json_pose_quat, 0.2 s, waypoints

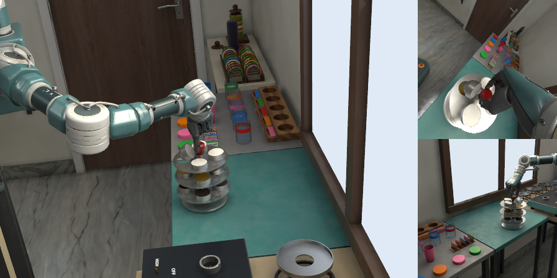R 516 -254 999, 1 1 -100, 25 97 1, 14, tips 16 26 124, 15 66 125, 6 45 63, -10 43 56, -22 42 50. Base. Camera 126 -1631 1745, 26 85 -46, 94 -34 -9
{"arm": {"position": [0.516, -0.254, 0.999], "rotation": [0.004, 0.125, 0.992, 0.007], "gripper": 0.014, "thumb": [0.016, 0.026, 0.124], "index": [0.015, 0.066, 0.125], "middle": [0.006, 0.045, 0.063], "ring": [-0.010, 0.043, 0.056], "little": [-0.022, 0.042, 0.050]}, "base": [0.000, 0.000, 0.000]}

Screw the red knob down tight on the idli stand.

{"arm": {"position": [0.521, -0.257, 1.000], "rotation": [0.005, 0.129, 0.992, 0.006], "gripper": 0.000, "thumb": [0.023, 0.055, 0.113], "index": [0.020, 0.039, 0.114], "ring": [-0.010, 0.043, 0.055]}}
